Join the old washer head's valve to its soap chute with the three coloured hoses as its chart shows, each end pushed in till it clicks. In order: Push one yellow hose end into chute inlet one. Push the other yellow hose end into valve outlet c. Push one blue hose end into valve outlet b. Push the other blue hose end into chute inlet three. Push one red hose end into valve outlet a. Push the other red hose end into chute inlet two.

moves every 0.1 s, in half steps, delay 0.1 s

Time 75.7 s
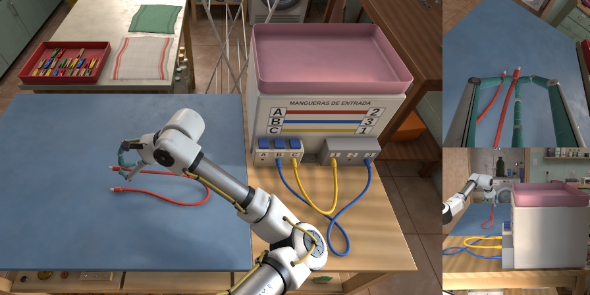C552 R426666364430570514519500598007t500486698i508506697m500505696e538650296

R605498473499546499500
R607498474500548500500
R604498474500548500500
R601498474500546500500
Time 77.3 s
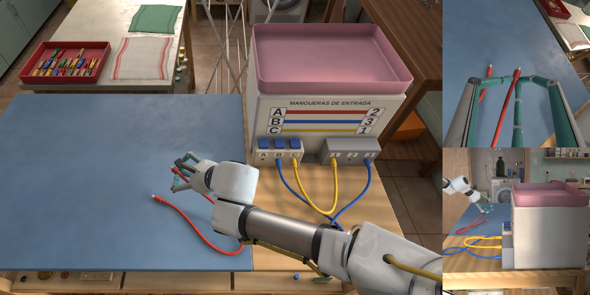C552 R467666359451570552573500569007t500486698i508506697m500505696e551571256

R537500490500516500500i473482485e499492469
R565498484500530500500e501490446
R590498478500542500500e501488429
R603496476500546500500e499490422
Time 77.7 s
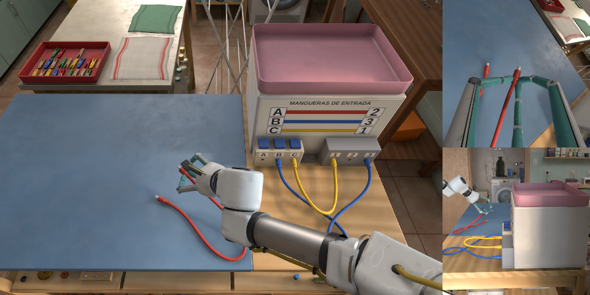C552 R474666358456570556578500562007t500486698i508506697m500505696e551570251

R610498480500548500500e499496425
R613498485500548500500t500526490i471482485m523482486e498500429
R616504494500548500500t500529488i467479481m527479483e504514440
R617514501500546500500t500526490i471481484m524481486
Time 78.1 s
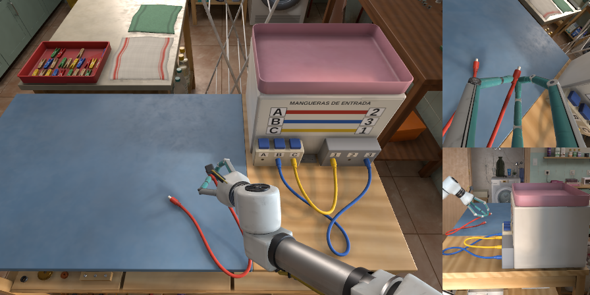C552 R493666355472570566592500538007t500486698i507506697m500505696e551569238

R616528505500544500500t500529488i467479481m527479483
R612544501500542500500t500526490i472482485m522482486
R602552503500538500500t500525491m522482487
R589552507499532499500
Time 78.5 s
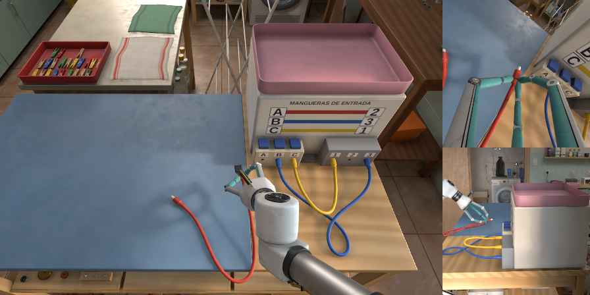C552 R514670356490570571599501513006t500486698i507506697m500505696e554576231

R569544523500524497500i473482485e528582505
R546536538500516497500t500525490e527580520
R525524546e523574528
R513514545e518560531
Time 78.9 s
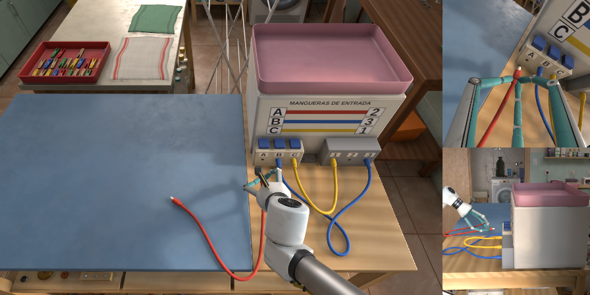C552 R529680361502570572600500497006t500486698i507507697m500505696e560593232

R504506531e511542521
hold
R499496504
hold
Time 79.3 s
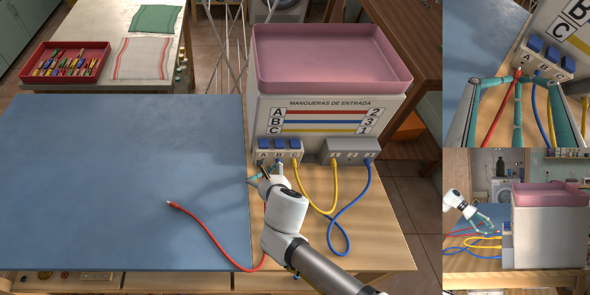C552 R530681366502570572600500496006t500486698i507507697m500505696e561598235

hold
hold
hold
hold
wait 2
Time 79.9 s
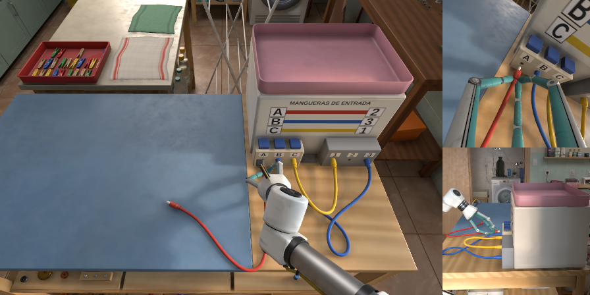C552 R530681366503570572600500496006t500486698i507507697m500505696e561598235

hold
hold
R497494506497504500500
R498494514494508500500
R498494517
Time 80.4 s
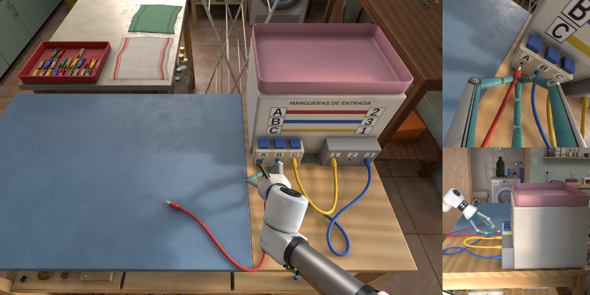C552 R531681367503570571600500495006t500486698i507507697m500505696e561598236

R498496514496504502500
R499496510
R497496509
R498498511
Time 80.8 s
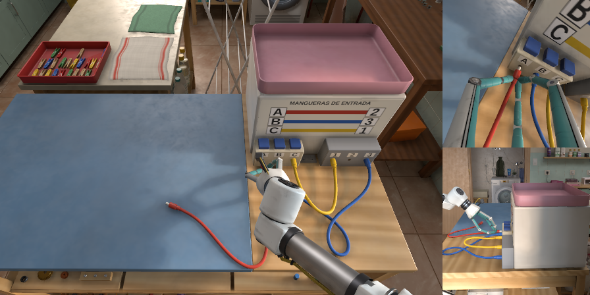C552 R531681369505572569600501492006t500486698i507507697m500505696e562600239

R498496511
R497496509
Rt500527490i471480484m524481485
Rt500530487i467478480m528479481
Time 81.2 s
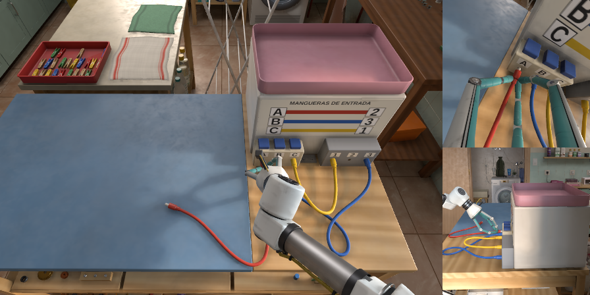C552 R531681371505572569600501492006t500486698i507507697m500505696e562601240

Rt500534485i463476477m532476478
Rt500535484i461475475m534475476
R499496501
R499496504
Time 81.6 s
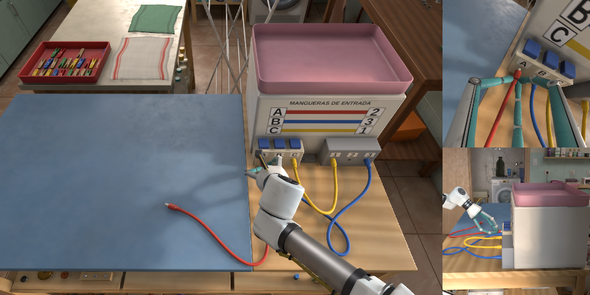C552 R531681371505572569600501492006t500487697i507507697m500505696e562601240

R502494507
R502494510
R502494513
R502494513
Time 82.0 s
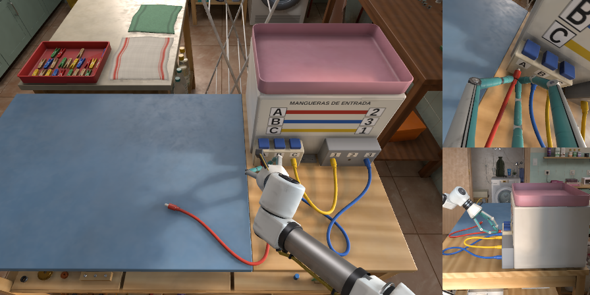C552 R531681372505572569600501493006t500487697i507507697m500505696e562601241

R502492513
R502492516501502499500
R503492517
R503492520
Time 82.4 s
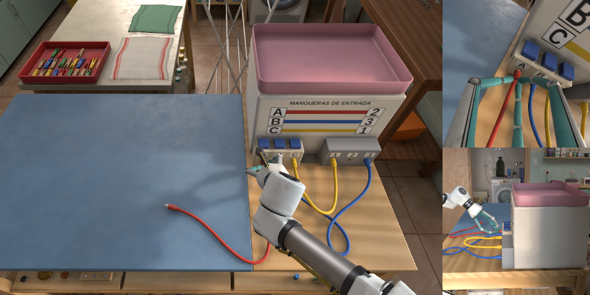C552 R531680372505572569600501492006t500487697i506507697m500505696e562602241

R505492521
R505492524
R505494527
R505494527
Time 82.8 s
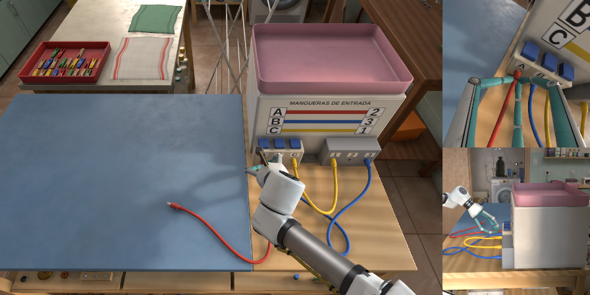C552 R531680372505573568600501492006t500487697i506507697m500505696e562602242

hold
hold
R505492521
hold
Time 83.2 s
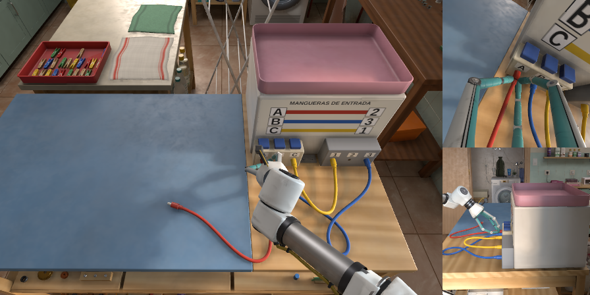C552 R531680373505573569600501493006t500487697i506507697m500505696e562603243

hold
R503492514
R502494510
R500494503
R498496496
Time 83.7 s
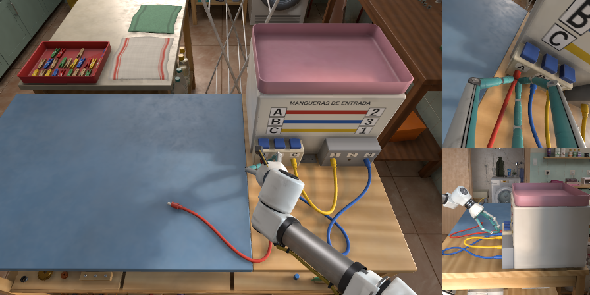C552 R531680373505572569600500492006t500487697i506507697m500505696e562603243

R498496496i462474475
Ri462475476m534475477
R500494500t500525490i472480484m523481485
R501494501t500508498i492492496m502493498
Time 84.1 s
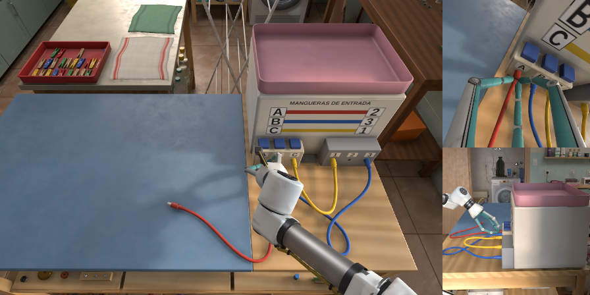C552 R531681373505572569600500492006t500487697i506507697m500506696e562602242

R503494503t500492502i511503501m483504503
Rt500495502i509502502m484504503
R503494503t500490502i513505502m478507503
R500492497t500495501i505503501m492504501
R500480489t500492500i506504500m495503500
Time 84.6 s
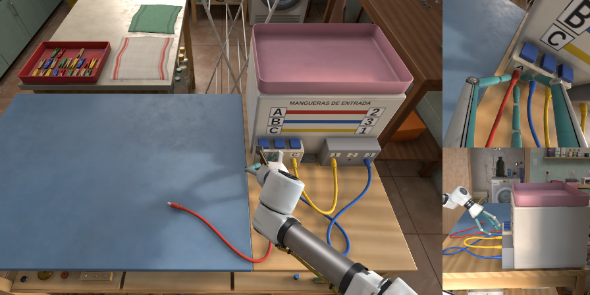C552 R531680374505572569600500492028t500478699i517510699m482510699e562602242

R498466479t500497500
R496448466t500499500m499501500
R496442461t500502500
R495452468
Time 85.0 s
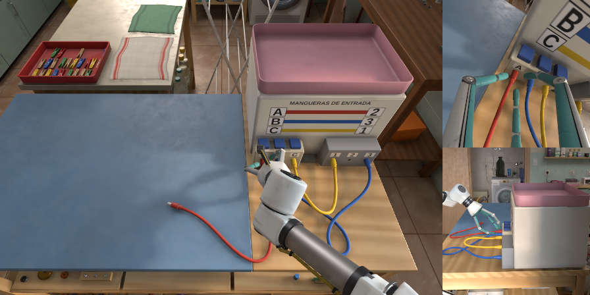C552 R532675370506572569600500492040t500473700i522513699m477513699e561597237

hold
hold
hold
R484488485
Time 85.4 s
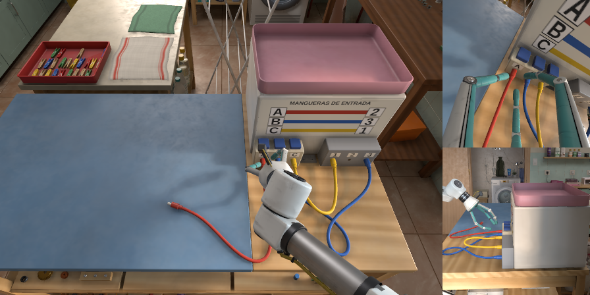C552 R531670367506572569600500492040t500474700i523513699m477513699e560595234

R467476474500498500500
R445468462500486500500
R432466458500474500500
R427474461500464500500
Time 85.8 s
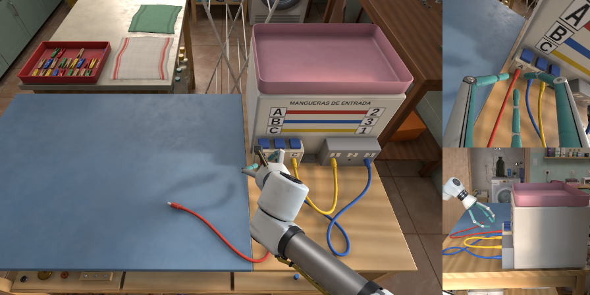C552 R527668364504572570600500494040t500474700i523513699m477513699e560593232

R427480467500458500500
R428486474500456500500e483448486
R433490478500454500500e475424501
R436492481500454500500e469412515
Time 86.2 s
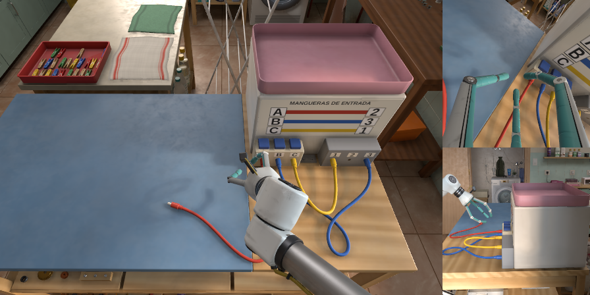C552 R514664358489572569599500516040t500474700i523513699m477513699e557586228

R437494485501454501500e464404529
R439498486500454503500e453392547
R442500489501456501500e438378565
R449500493503462500500e461426554
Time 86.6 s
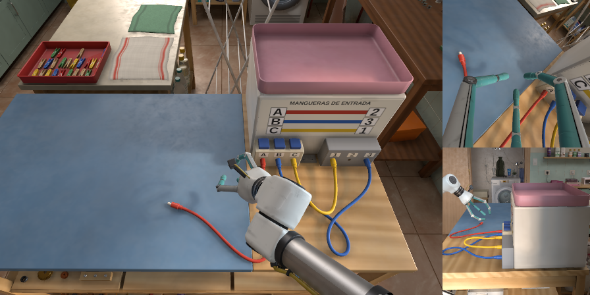C552 R503663355471572563591500542040t500474700i523513699m477513699e552572231

R450502494503466500500e501498528
R450506489500468500500e537564507
R443512485499462501500e557606504
R437512485499458501500e558620508
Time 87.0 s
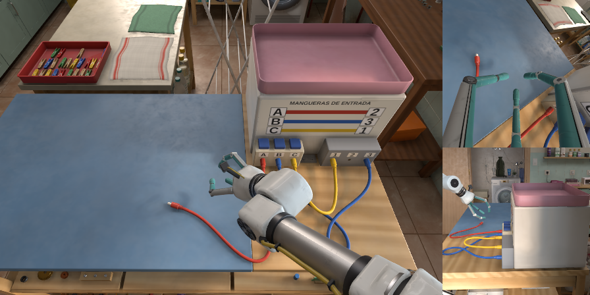C552 R494664354458571557580500560040t500474700i523513699m477513699e549565237

R432514485500454500500
R427518484500454500500
R426524482500454500500
R426530482500458500500
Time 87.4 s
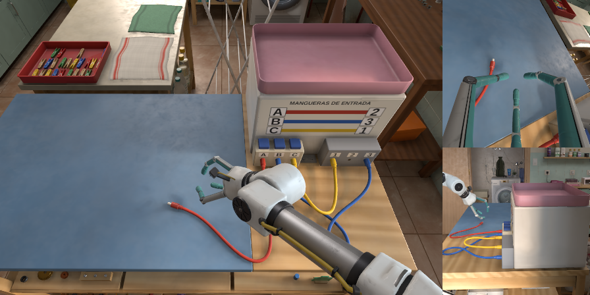C552 R483667351445571544563500578040t500474700i523513699m477513699e557583239

R429534482500468500500
R436534481500480500500
R456524486500490500500
hold
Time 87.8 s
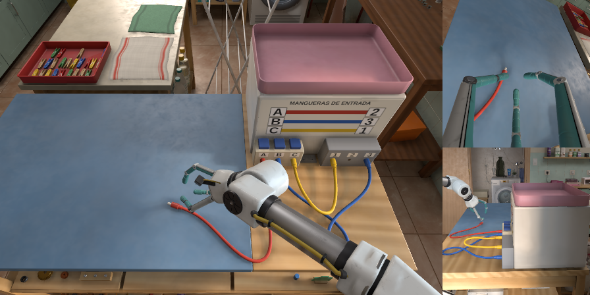C552 R469673347437571532545500589040t500474700i523513699m477513699e561596248

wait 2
R497498497
hold
R493504499500494500500
R486514498500482500500
